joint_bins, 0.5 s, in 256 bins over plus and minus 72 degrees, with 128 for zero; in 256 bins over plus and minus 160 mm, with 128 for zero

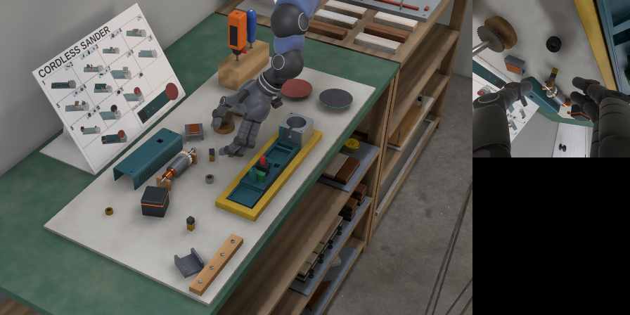R joints 83 46 -122 115 -29 -46 14, 743 -197 91, 57 10 -81, -49 84 -24, 73, tips 0 -47 176, 15 49 178, -15 49 178. Torso joints 928. Base. Camera 438 1167 1158, 15 -76 -63, -98 -19 0

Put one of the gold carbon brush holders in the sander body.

128 128 128 128 128 128 128 255 128 113 127 128 143 126 128 143 126 128 128 128 128
